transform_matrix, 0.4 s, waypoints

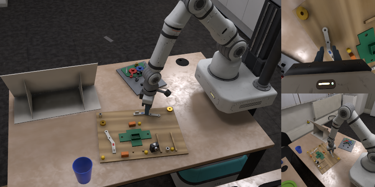R 491 60 41, 0 0 -100, 51 86 0, 28. Base. Camera 895 994 1076, -27 -69 -67, -95 30 6
matrix: -0.860 0.510 0.001 0.491 0.510 0.860 0.000 0.060 -0.001 0.001 -1.000 0.041; gripper: 0.028
base: 0.000 0.000 0.000

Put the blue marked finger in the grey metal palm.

matrix: -0.864 0.503 0.001 0.491 0.503 0.864 0.000 0.061 0.000 0.001 -1.000 0.022
